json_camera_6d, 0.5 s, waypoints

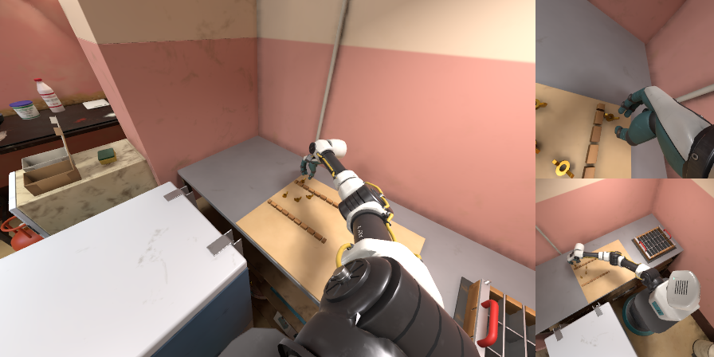R 192 -18 924, -2 77 63, -45 -57 69, 24, tips 15 27 124, 24 66 126, 7 67 126, -10 40 66, -21 39 59. Base. Head -45 38. Camera 630, 2 -77 -64
{"arm": {"position": [0.192, -0.018, 0.924], "rotation": [-0.895, 0.268, -0.357, -0.446, -0.575, 0.686], "gripper": 0.024, "thumb": [0.015, 0.027, 0.124], "index": [0.024, 0.066, 0.126], "middle": [0.007, 0.067, 0.126], "ring": [-0.010, 0.040, 0.066], "little": [-0.021, 0.039, 0.059]}, "base": [0.000, 0.000, 0.000], "head": [-0.794, 0.665]}

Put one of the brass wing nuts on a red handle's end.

{"arm": {"position": [0.174, -0.011, 0.932], "rotation": [-0.895, 0.268, -0.357, -0.446, -0.575, 0.686], "gripper": 0.024, "thumb": [0.015, 0.027, 0.124], "index": [0.024, 0.067, 0.126], "middle": [0.007, 0.066, 0.126], "ring": [-0.010, 0.040, 0.066], "little": [-0.022, 0.040, 0.059]}, "base": [0.000, 0.000, 0.001], "head": [-0.793, 0.665]}
